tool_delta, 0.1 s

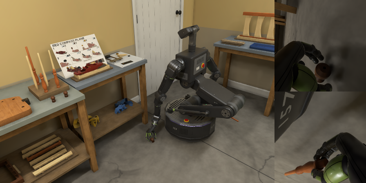R 769 1311 1933, 61 10 -79, -5 99 9, 16, tips 15 26 124, 23 57 125, 5 57 125, -10 43 56, -22 41 51. L 51 1419 1603, 20 85 -49, 93 0 37, 55, tips 15 -12 124, 24 -82 125, 6 -82 125, -10 -40 66, -21 -39 59. Base. Camera 1443, -3 48 88, 100 7 0

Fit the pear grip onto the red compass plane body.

R500500500500500500485t503527490i497484493m501488494r501500500l500500500 L500500501500500500501t500500500i500500500m500500500r500500500l500500500 B500500500
